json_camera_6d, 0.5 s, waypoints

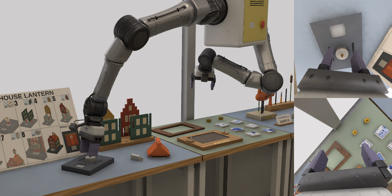R 283 -65 2227, -7 77 63, 100 8 1, 94. L -224 206 1670, -16 99 5, -65 -14 74, 49. Base. Camera 582, 0 -98 -19
{"right": {"position": [0.283, -0.065, 2.227], "rotation": [0.044, -0.633, 0.773, 0.997, 0.080, 0.009], "gripper": 0.094}, "left": {"position": [-0.224, 0.206, 1.670], "rotation": [-0.739, -0.087, -0.668, -0.655, -0.140, 0.743], "gripper": 0.049}, "base": [0.000, 0.000, 0.000]}

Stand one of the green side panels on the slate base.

{"right": {"position": [0.283, -0.065, 2.227], "rotation": [0.044, -0.633, 0.773, 0.997, 0.080, 0.009], "gripper": 0.094}, "left": {"position": [-0.190, 0.099, 1.765], "rotation": [-0.783, 0.008, -0.622, -0.615, -0.151, 0.774], "gripper": 0.031}, "base": [0.000, 0.000, 0.000]}
